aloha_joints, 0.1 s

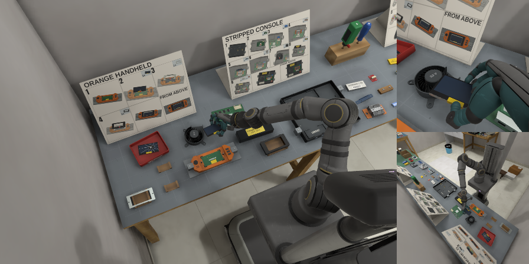R joints 38 48 54 117 40 -5 -38, 499 186 62, -10 57 -82, 99 7 -7, 26, tips 13 14 91, 13 67 91, 5 37 53. Torso joints 535. Base. Camera -50 472 1244, 42 -17 -89, -38 -92 -1
[0.660, 0.834, 0.942, 2.037, 0.692, -0.085, -0.668, 0.32, 0.013, 0.014, 0.091, 0.013, 0.067, 0.091, 0.005, 0.037, 0.053, 0.535, 0.000, 0.000, 0.000]

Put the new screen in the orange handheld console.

[0.724, 0.845, 1.087, 2.229, 0.713, -0.297, -0.620, 0.13, 0.015, 0.027, 0.087, 0.015, 0.054, 0.087, 0.005, 0.037, 0.053, 0.535, 0.000, 0.000, 0.000]
